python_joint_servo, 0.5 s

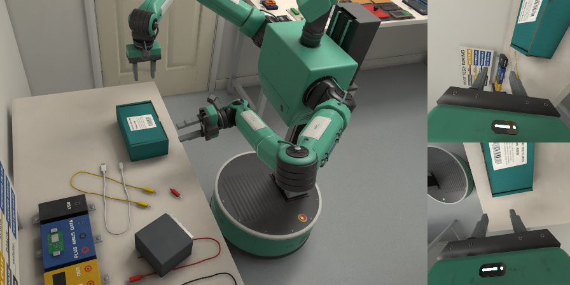R joints 119 28 -110 87 -64 87 143, 624 -130 177, -1 0 -100, 100 3 -1, 50. L joints 103 40 -114 138 7 -94 19, 571 149 142, 98 3 -18, -18 0 -98, 50. Torso joints 491. Base. Camera 880 972 979, -33 -63 -70, -93 36 12
right.servo_j([2.077, 0.483, -1.913, 1.522, -1.119, 1.517, 2.487])
right.gripper.move(0.050)
left.servo_j([1.801, 0.703, -1.993, 2.407, 0.125, -1.649, 0.330])
left.gripper.move(0.050)
torso.move(0.491)
base.move(0.000, 0.000, 0.000)

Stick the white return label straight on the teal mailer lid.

finish()
